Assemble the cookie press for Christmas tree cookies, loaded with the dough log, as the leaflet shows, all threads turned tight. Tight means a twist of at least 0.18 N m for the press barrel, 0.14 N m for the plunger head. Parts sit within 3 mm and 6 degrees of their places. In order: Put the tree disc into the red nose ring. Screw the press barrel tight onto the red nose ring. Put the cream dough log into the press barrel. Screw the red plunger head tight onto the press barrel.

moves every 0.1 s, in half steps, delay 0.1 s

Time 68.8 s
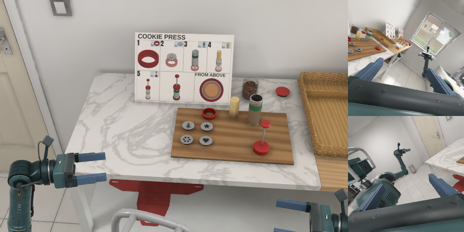C543 R556715391404506527528532590110e607773334 L447706429598506517518465408110e375775407

hold
R500496500 L500498500
R500490500e500490500 L500490500e500490500
R500480500e500478500 L500478500e500478500
R500468500e500468500 L500468500e500468500
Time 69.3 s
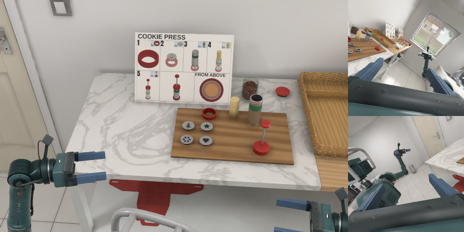C543 R556712391404506527528533590110e607771334 L447703428598506517518465408110e375772407

R500460500e500460500 L500460500e500460500
R500452500e502452500 L500452500e498452502
R500450500e504452503 L500450500e497450504
R500458500e502460502 L500458500e500458502
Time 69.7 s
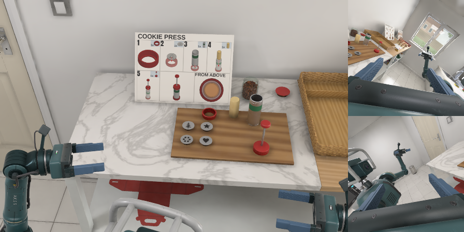C543 R556702391404507527528532590110e608761334 L447693428598507517518464408110e375762408

R500462500e500462500 L500462500e500462500
R500464500e498464500 L500464500e500464498
R500462500e498462500 L500462500e500462498
R500460500e500460500 L500460500e502460500
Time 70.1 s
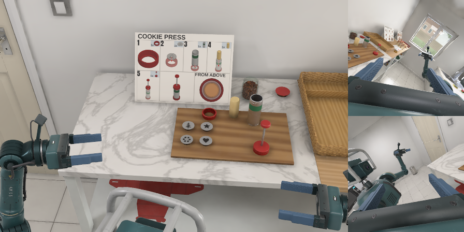C543 R556693391404506527528532590110e607752334 L447685429598507517518464408110e375754408

R500458500e500458500 L500456500e500458502
R500460500e500460500 L500460500e500460500
R500460500e500460500 L500460500e500460500
R500462500e500462500 L500462500e500462500
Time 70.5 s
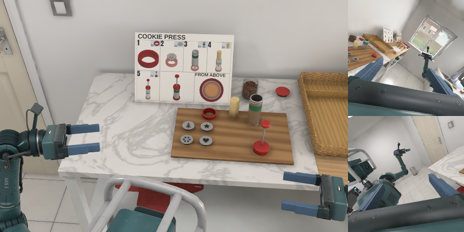C543 R556684391404507527528533590110e607743334 L447676429598507517518465408110e375745408

R500460500e500460500 L500460500e500460500
R500460500e500460500 L500460500e500460500
R500460500e500460500 L500460500e500460500
R500462500e500462500 L500464500e500464498
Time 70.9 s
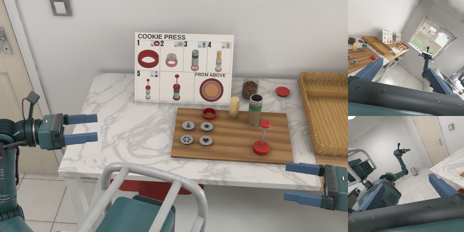C543 R556676391404507527528533590110e607734334 L447667429598507517518465408110e375736408

R500462500e500462500 L500462500e500462498
R500460500e500460500 L500460500e500460500
R500460500e500460500 L500460500e500460500
R500462500e498462500 L500462500e500462500
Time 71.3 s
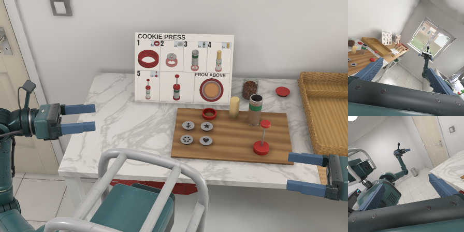C543 R556667391404507527528533590110e607726334 L447658429598507517518465408110e375727408

R500470500e496468497 L500470500e503470496
R500480500e496478497 L500480500e503480496
R500490500e498488498 L500490500
hold
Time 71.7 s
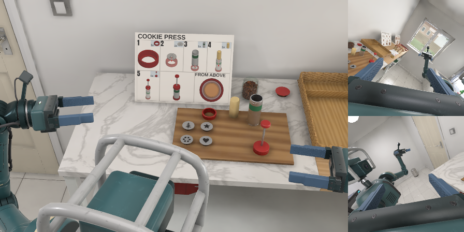C543 R556662391404507527528532590110e607721334 L447654428598506517518465408110e375723407

hold
hold
B504501501
B513503504
B525505508
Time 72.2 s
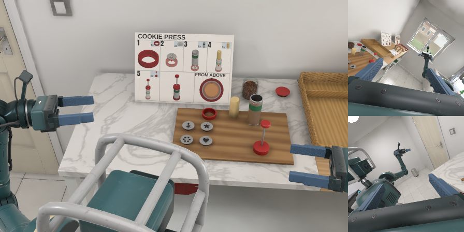C543 R556662392404506527528532590110e607721337 L447653429598506517518465408110e375722409

B536507512
B546509516
B554511518
B559512520
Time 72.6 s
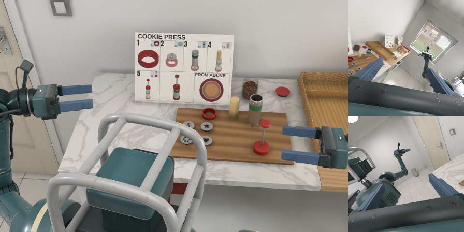C543 R554662412403506523524532591110e607721362 L443654445597507521522465409110e372722424

B562513521
B563514521
B562513520
B558512519
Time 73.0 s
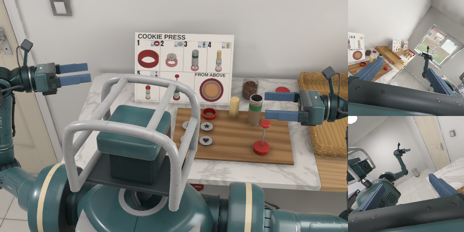C543 R550662446402507517518533593110e606720398 L437654471596507527528464411110e367722445

B552511518
B544509515
B534507511
B523505508
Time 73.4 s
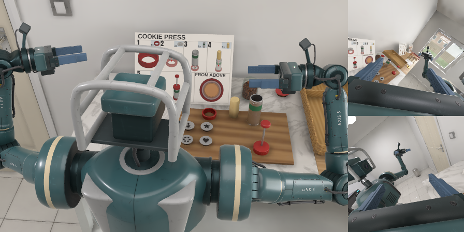C543 R544662472401507512514533594110e603720425 L430654492594507532532464412110e363722460

B511502504
hold
hold
hold
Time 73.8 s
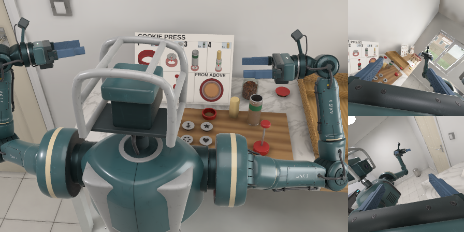C543 R543662476401506511512532594110e603720428 L429654495594506533533465413110e362722462

hold
hold
hold
R500502500500500500460
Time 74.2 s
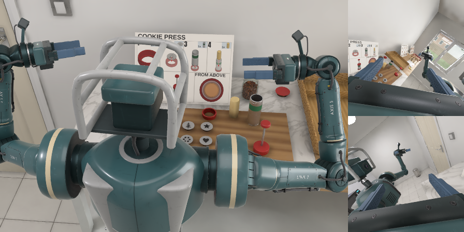C543 R543662476401507511513533594110e603720428 L429654495594506533533464413110e362722462

R496512507500502498460
R491528514501506494460
R482552527504510491460
R476572538504514489500
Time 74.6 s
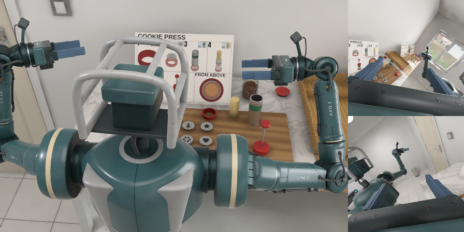C543 R542666479401509514517531594086e602723427 L429654495594506533533464413110e362722462

R471592549505518485500
R468604555506522483500
R466608554504522480500
R468608555502522480500
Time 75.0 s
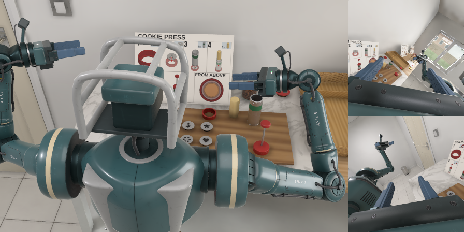C543 R535687490406520529533525591060e599731423 L429654495594507533533464413110e362722462

R468608557502522480500
R468608557502522480500
R468608555500524480500
R468608555498524479500e485520503
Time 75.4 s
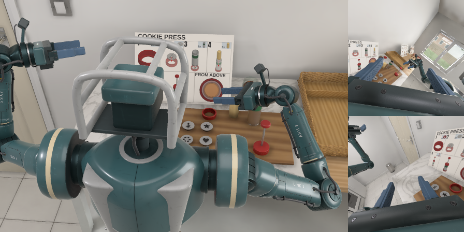C543 R528711502416533544551518584060e597735420 L429654495594507533533465413110e362722462

R470608555498522481500
R470608557498522481500
R470608557498524481500
R470606555496524481500
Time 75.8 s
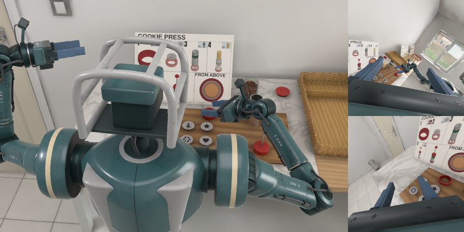C543 R522735515430545556566511574060e591741424 L429654495594507533533465413110e362722462

R470606555494524480500
R470604555494522480500
R473596550495520483500
R477582540495518485500
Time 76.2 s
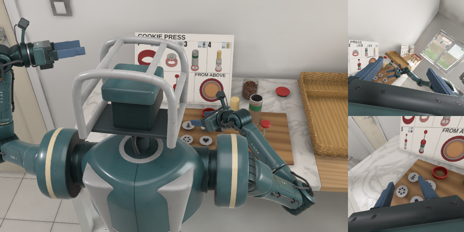C543 R515758527447556564578504562060e579750431 L429654495594507533533464413110e362722462

R484558529494514489500
R490536520497510493500
R496518509
R500508502498502500500
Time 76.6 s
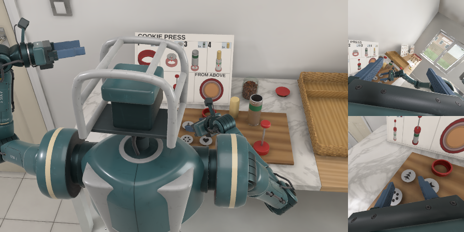C543 R512769532457561567584500555060e572754433 L429654495594507533533465413110e362722462

hold
hold
R496504507
R494508517
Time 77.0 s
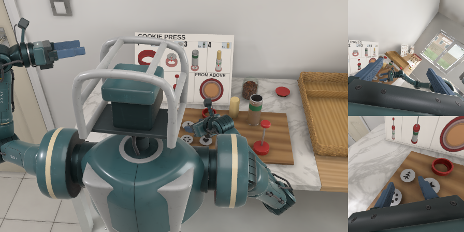C543 R512770533457561566584500554060e572754434 L429654495594506533533465413110e362722462

R488518528
R482526537
R480526535
R484522525
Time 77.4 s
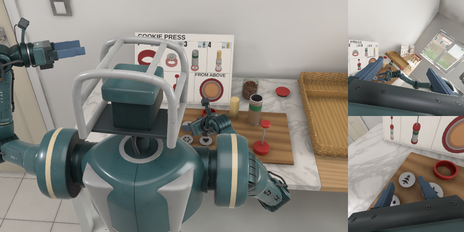C543 R509774539457561566584500554060e567755439 L429654495594507533533464413110e362722462

R490516516
R494510511500500500481
hold
hold
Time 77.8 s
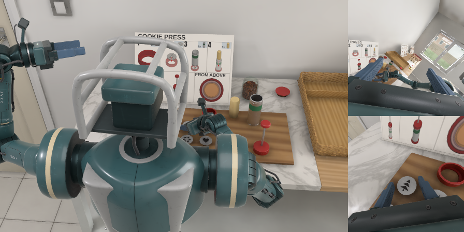C543 R507777543457561566584500554053e565755441 L429654495594507533533465413110e362722462

hold
hold
R500488500
R502476500500500498492
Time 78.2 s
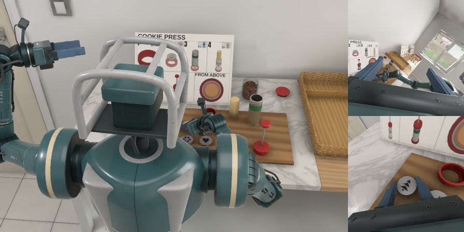C543 R507777543457561566584500554048e565755441 L429654495594506533533465413110e362722462

R515468507493504494500
R530470512484508488500
R545478520473514484500
R554490524467518481500
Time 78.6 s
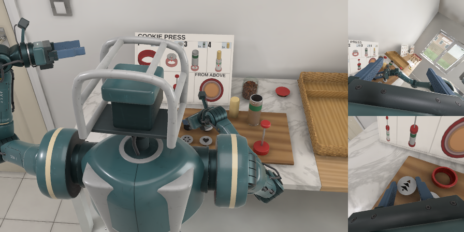C543 R512771545463569562586500551048e566751448 L429654495594506533533465413110e362722462

R554494524467516481500
R549494519471514484500
R534494511478510489500
R521496506487506493500
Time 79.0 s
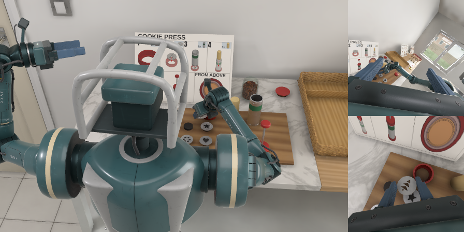C543 R523769549479585547591500541048e564743459 L429654495594506533533464413110e362722462

R509498504495504497500
hold
R500500500
hold
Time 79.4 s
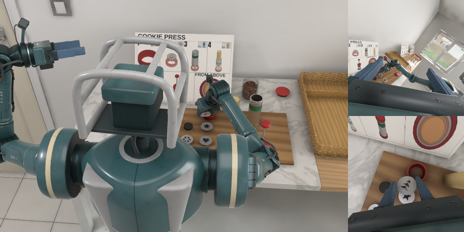C543 R524769549481588544592500539048e564742460 L429654495594506533533465413110e362722462

R502502500 L502502500500500500467
R506506509 L509512506
R510512522 L520526512502498502500
R516518538 L534542522503498507500
R521524545 L545556528503496507500
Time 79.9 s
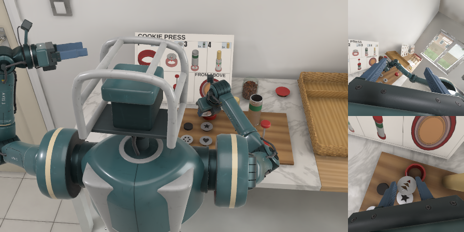C543 R526771553481588544592500539048e563741462 L432658497594508534535466413087e363725462

R517520536 L556572534502496509500
R510514522500500498500 L563584540504496509500
R504510511 L567588543504494511500
R501510506500500500515 L569588543504494511500e531540498
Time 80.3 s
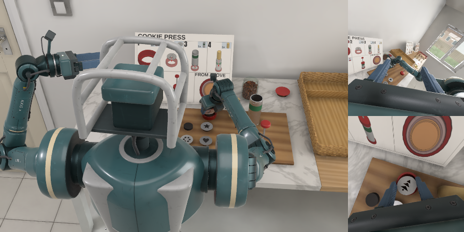C543 R529775560482588544592500539048e561739465 L445674505592513537539470413077e368734460

R500506502 L569588541504494511500e536540502
L569588543504494511500
L568588545504494511500
L568588545502494511500
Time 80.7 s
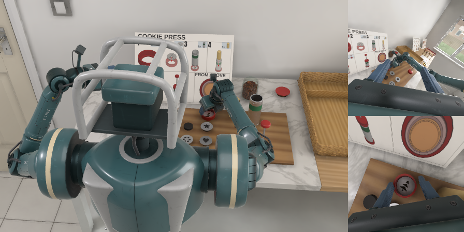C543 R529776560481588544592500539063e560739465 L461694514589520541545477414077e376742461

R503492495 L568590545502494511500
R506478489498498500500 L568590545502492511500
R515456487495488497500 L568588545502492511500
R524436485489476494500e517468518 L568588545502494511500
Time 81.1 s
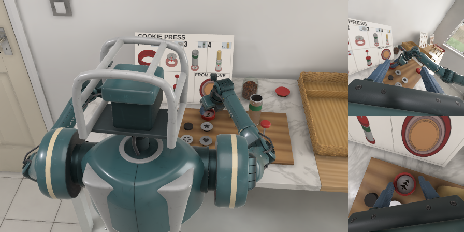C543 R530773558481588543591500540063e563737465 L476713524585526546551482416077e387749461

R533420487484464490500e512450529 L568590545501494513500
R539412488482456488506 L568592547501494513500
R550412486481452486500 L568590547502494511500
R556422485481450484500 L568590545502492511500
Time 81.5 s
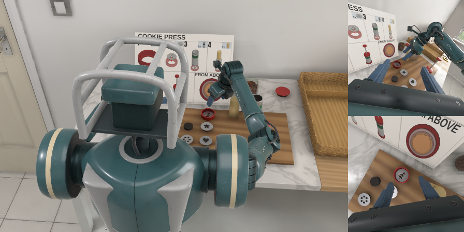C543 R538755555478594527576499565068e566724472 L492733533581532549555488417077e400753463

R566438485483450482500 L568590545501492513500
R579456484486452481500 L568590547501494513500
R592474483488452479500 L566590547502494511500
R600486482488452477500 L566588545502494511500
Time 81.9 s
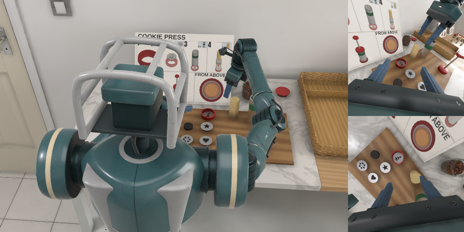C543 R553743552485598508547500588069e569710476 L507752542576538553559494420077e415755464

R594496483492456480500 L559578539500494510500
R583498487495462483500 L548564535500494508500
R559500490497474487500 L533548525501496506500
R534500495498484491500 L523534519499496504500
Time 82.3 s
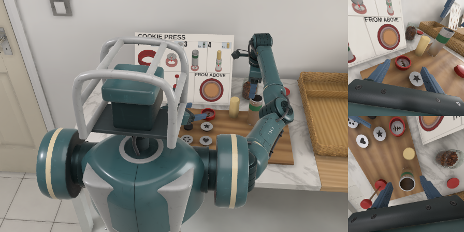C543 R572742548497600500518500598069e573705475 L520768550571542556562499422077e427753467

R515500497 L510518510
R506500499
L498500502500500502500
hold
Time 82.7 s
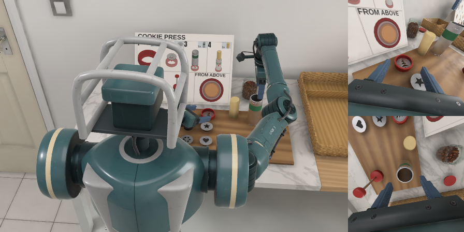C543 R575742547500600500513500599069e574704475 L522771551570543557563500423077e430752467

hold
R494512499 L506512511
R492526498 L515522524
R492546500e497528495 L528526532
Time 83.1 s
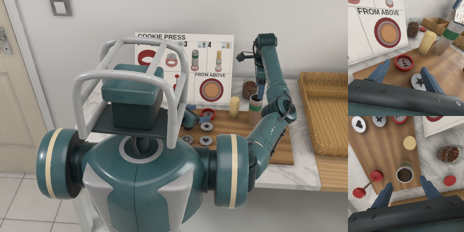C543 R574744547500600500513500599069e574706474 L523773553569544557563500423077e432750469

R492560500e493538492 L536526532
R494560499500498500500e495534493 L530518525
R498552500 L518510514500500500472
R500536500
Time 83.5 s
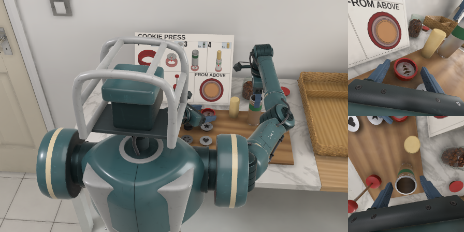C543 R573756547500600500512500599069e573712473 L529778559570544557563500422076e440743473

R500520500
R500508500
L500502500
hold
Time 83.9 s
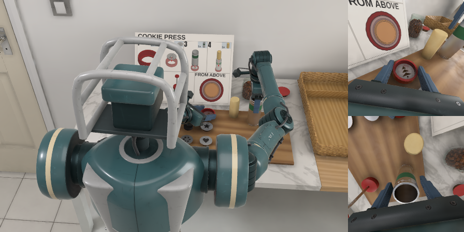C543 R573760547500600500512500599069e572714473 L529778559570544557563500422060e440743473

R500500500502500500470
hold
R500500500500500500500
hold
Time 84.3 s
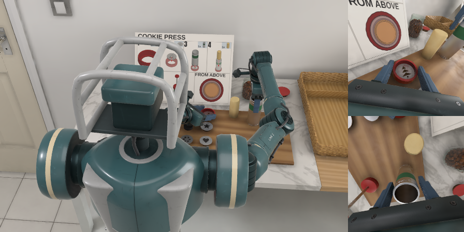C543 R573760547500600501512499599053e573714472 L529778559570544557563500422060e440743474

hold
hold
R500498500
R500488500
R500470502
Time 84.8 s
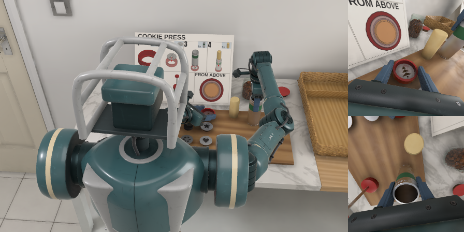C543 R573760547500600500512500599050e573714473 L529778559570544557563500422060e440743473

R495442503500494500500
R487416503500486500500
R472404506500476500500
R455406511498470500500
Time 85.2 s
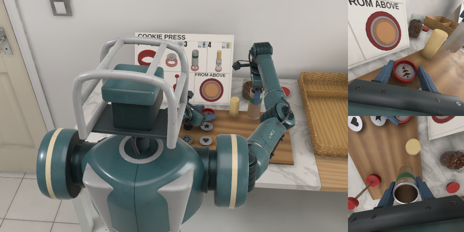C543 R571746548500600500505500600050e572706475 L530778559570544557563500422060e440743474

R429432518498468500500
R405464523500466500500
R394486527500468500500
R394500527500470500500
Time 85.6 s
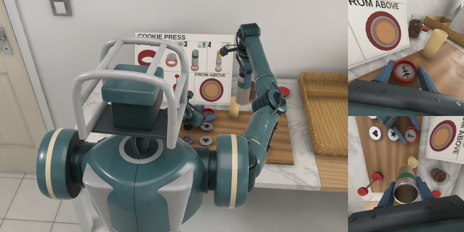C543 R554733552500600500480500598050e561699482 L530778559570544557563500422060e440743474

R399520526500468500500
R412544522500466500500
R437566517500468500500
R465578511500474500500
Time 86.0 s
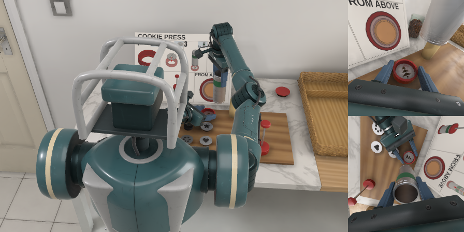C543 R533740557500600500456500590050e547699486 L530778559570544557563500422060e440743474

R485564505500482500500
R491538502502490500500
R498516502
R500504500500498500500
